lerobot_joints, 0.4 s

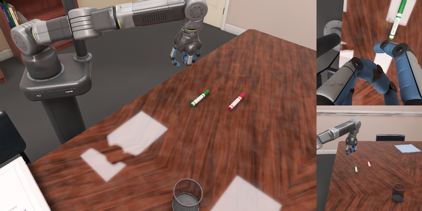R joints -46 68 72 36 129 -101 -100, 251 588 200, -20 -1 -98, 98 3 -20, 0, tips 0 27 97, 22 0 147, 0 -5 118, -22 0 147. Camera 1013 324 722, -71 15 -69, 21 98 0
{"j1.pos": -45.7, "j2.pos": 67.6, "j3.pos": 72.3, "j4.pos": 35.9, "j5.pos": 128.8, "j6.pos": -100.7, "j7.pos": -99.7, "grip.pos": 0, "thumb_x.pos": 0.0, "thumb_y.pos": 27.1, "thumb_z.pos": 96.6, "index_x.pos": 21.9, "index_y.pos": 0.0, "index_z.pos": 147.1, "middle_x.pos": 0.0, "middle_y.pos": -5.0, "middle_z.pos": 117.6, "ring_x.pos": -21.9, "ring_y.pos": 0.0, "ring_z.pos": 147.1}

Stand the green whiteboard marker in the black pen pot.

{"j1.pos": -43.1, "j2.pos": 72.4, "j3.pos": 70.8, "j4.pos": 37.4, "j5.pos": 130.5, "j6.pos": -88.9, "j7.pos": -75.3, "grip.pos": 0, "thumb_x.pos": 0.0, "thumb_y.pos": 27.6, "thumb_z.pos": 101.0, "index_x.pos": 22.1, "index_y.pos": 0.0, "index_z.pos": 147.3, "middle_x.pos": 0.0, "middle_y.pos": -14.2, "middle_z.pos": 104.3, "ring_x.pos": -22.1, "ring_y.pos": 0.0, "ring_z.pos": 147.3}
